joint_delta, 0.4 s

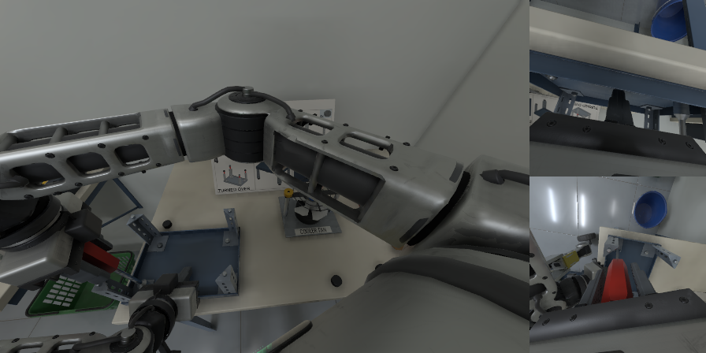R joints 88 -18 -86 75 -93 94 1, 335 175 176, 0 0 -100, 100 3 0, 46. L joints 64 39 -124 134 -10 -77 101, 318 82 19, 67 -27 -70, 37 93 0, 0. Torso joints 485. Base. Head -26 46. Camera 112 -35 500, 63 -30 -72, -44 -90 0

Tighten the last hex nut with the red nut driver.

R510502492501512491018500 L499499499495504504500500 B500500500 E499499
